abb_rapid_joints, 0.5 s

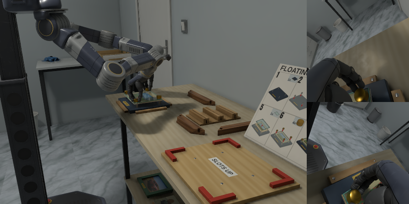R joints 35 51 -74 75 86 -92 -88, 429 -94 62, 0 0 -100, -55 84 0, 21, tips 14 29 125, 24 64 126, 6 64 126, -10 40 65, -21 39 59. L joints -9 72 -88 33 58 -108 148, 552 87 64, 0 0 -100, 27 -96 0, 21, tips 15 -29 124, 23 -64 126, 6 -65 125, -10 -40 66, -22 -39 59. Torso joints 635. Base. Camera 46 -1469 463, 31 91 -28, 94 -34 -5
T_ROB_R: MoveAbsJ [34.6,51.3,-73.6,74.5,85.7,-92.1,-88.4], vmax, fine, tool0;
T_ROB_R: g_MoveTo 20.5;
T_ROB_R: Set_thumb [14.2,28.6,124.5];
T_ROB_R: Set_index [23.7,63.9,125.9];
T_ROB_R: Set_middle [6.2,64.2,125.5];
T_ROB_R: Set_ring [-9.8,40.2,65.2];
T_ROB_R: Set_little [-21.1,38.7,58.8];
T_ROB_L: MoveAbsJ [-8.9,71.8,-87.6,32.7,58.4,-107.9,147.7], vmax, fine, tool0;
T_ROB_L: g_MoveTo 21.0;
T_ROB_L: Set_thumb [15.3,-28.7,124.3];
T_ROB_L: Set_index [23.4,-64.3,125.8];
T_ROB_L: Set_middle [5.9,-65.1,125.2];
T_ROB_L: Set_ring [-10.0,-40.4,65.6];
T_ROB_L: Set_little [-21.6,-39.3,59.0];
Set_torso [634.9];
Set_base [0.0,0.0,0.0];

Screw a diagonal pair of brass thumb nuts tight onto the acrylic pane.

T_ROB_R: MoveAbsJ [54.6,36.4,-78.8,96.5,62.2,-75.4,-45.4], vmax, fine, tool0;
T_ROB_R: g_MoveTo 2.8;
T_ROB_R: Set_thumb [17.4,48.6,118.0];
T_ROB_R: Set_index [22.0,54.3,122.2];
T_ROB_R: Set_middle [5.8,55.7,121.9];
T_ROB_R: Set_ring [-9.7,40.2,61.3];
T_ROB_R: Set_little [-20.2,39.4,55.4];
T_ROB_L: MoveAbsJ [7.0,74.0,-102.4,67.1,48.2,-93.7,125.1], vmax, fine, tool0;
T_ROB_L: g_MoveTo 2.2;
T_ROB_L: Set_thumb [17.3,-52.5,115.7];
T_ROB_L: Set_index [22.5,-51.9,121.7];
T_ROB_L: Set_middle [5.4,-54.2,120.2];
T_ROB_L: Set_ring [-10.0,-40.3,62.9];
T_ROB_L: Set_little [-20.6,-39.4,56.2];
Set_base [0.0,0.1,0.0];
